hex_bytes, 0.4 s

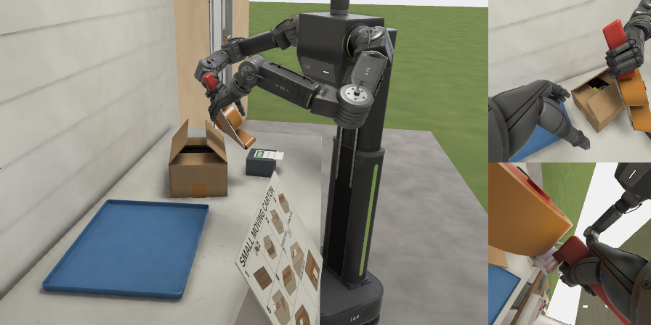R -100 413 1453, -29 44 -85, 93 -9 -36, 0, tips 30 54 86, 16 27 65, 5 25 65, -7 22 63, -18 23 63. L -43 407 1334, 12 89 43, 99 -9 -10, 78, tips 12 6 105, 18 -85 105, 3 -84 105, -11 -85 102, -23 -84 88. Base. Camera 746, 1 40 92, 100 -1 0

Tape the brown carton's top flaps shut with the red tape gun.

78745B40BA266EA843FFF80080080080080080080080080080080080080080080094560C9C47DF71E7C9091800800800800800800800800800800800800800800800800800800
